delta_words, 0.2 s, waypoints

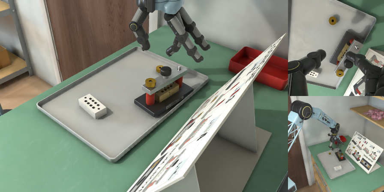R 39 400 714, 0 100 0, 92 0 -39, 47, tips 0 -36 176, 30 123 159, 0 34 178, -30 120 161. Camera 538, 0 63 78, 100 0 0

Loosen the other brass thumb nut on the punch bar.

R left 5 up 4 near 26 cw 22 open 1t500500500i500501499m500500500r500505495
